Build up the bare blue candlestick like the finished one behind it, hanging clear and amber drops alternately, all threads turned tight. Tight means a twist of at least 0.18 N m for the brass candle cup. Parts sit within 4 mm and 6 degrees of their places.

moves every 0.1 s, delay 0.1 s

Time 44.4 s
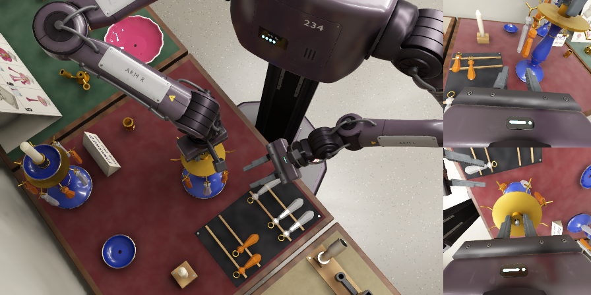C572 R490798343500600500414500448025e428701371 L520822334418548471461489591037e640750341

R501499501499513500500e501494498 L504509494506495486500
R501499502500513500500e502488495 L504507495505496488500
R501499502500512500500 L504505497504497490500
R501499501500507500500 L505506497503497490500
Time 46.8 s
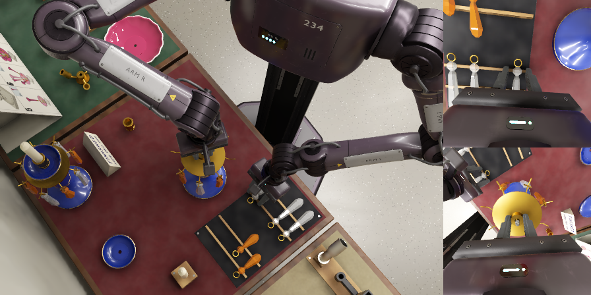C572 R490798343499600500404500472025e429699370 L526850329473594478437500578037e624762341

hold
hold
hold
hold
hold
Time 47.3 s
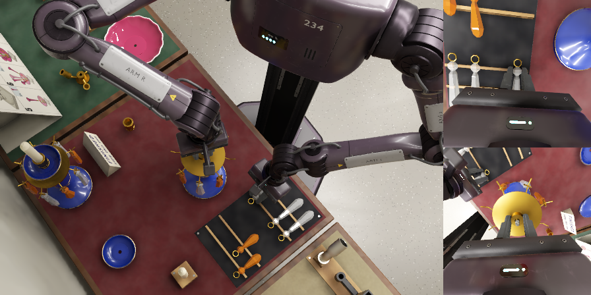C572 R490798343499600500404500472025e429699370 L527850328473594478437500578018e624762341

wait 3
L499485502500500501500
L499469503499501503500
L498464503496503508500
L498468505494505513500
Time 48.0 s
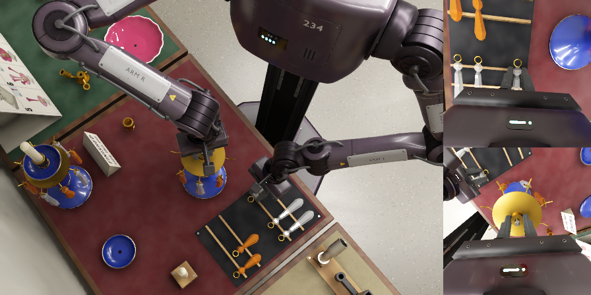C572 R490798343500600500404500472025e429699370 L526843329471593478438499578018e627760340

L497473505494505515500
L497480505494505515500
L498486505495504513500
L499489504496503510500
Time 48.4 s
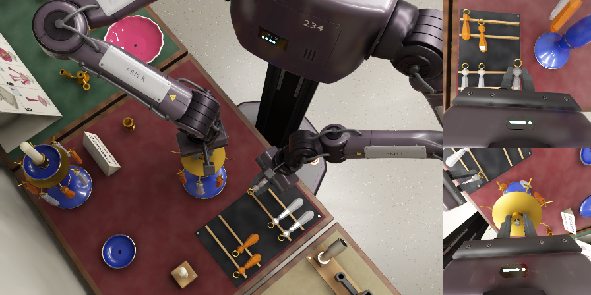C572 R490798343500600500404500472025e429699370 L525831331451583473444494583018e635753337

L499489504495504510500
L498489505495504511500
L498487505495505513500
L498485506494506515500
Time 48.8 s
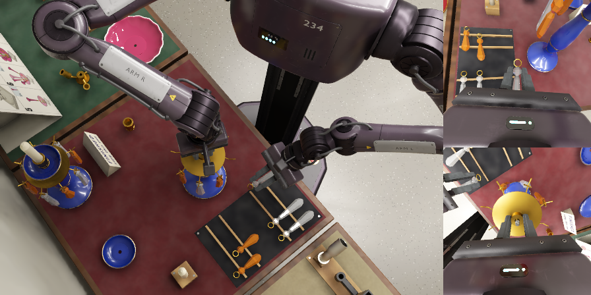C572 R490798343500600500404500472025e429699370 L524827332437572471450491586018e639749337

L499484507493505516500
L498483507493505516500
L498483507494506516500
L499483507494506516500
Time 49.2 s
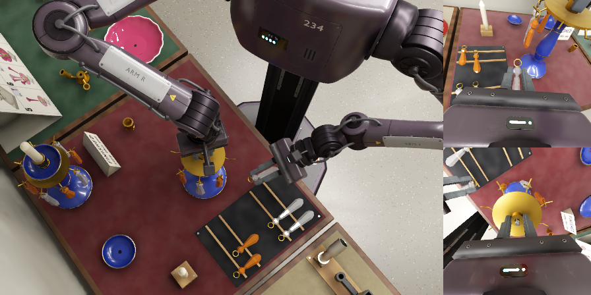C572 R490798343500600500404500472025e429699370 L523820334420552471460489591018e642747338

L499483507493505516500
L499483508493506516500
L499483508493506516500
L499483507494505516500
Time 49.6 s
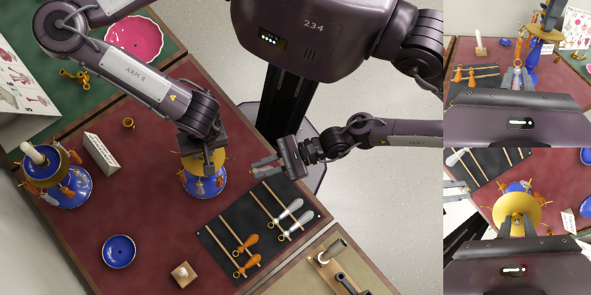C572 R490798343500600500404500472025e429699370 L522813337407528475471490595018e644746339

L497483507494506516500
L496484506493506516500
L492486506493506516500
L488488505494505515500
